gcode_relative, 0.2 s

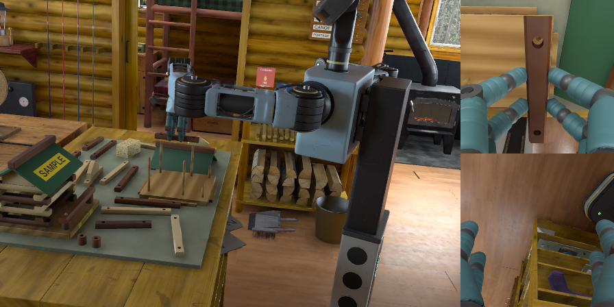R 232 -648 134, 0 0 -100, -59 81 0, 112, tips 19 -66 131, 19 66 131, -19 66 131, -19 -66 131. L 517 78 164, 0 0 -100, 34 -94 0, 16, tips 19 16 130, 19 -16 130, -19 -16 130, -19 16 130. Base. Camera -209 1324 629, 37 -87 -34, -91 -42 8

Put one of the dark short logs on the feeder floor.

T2 G91 G1 X0.6 Y-0.1 Z-4.4 A0.0 B0.0 C0.0 S1.4
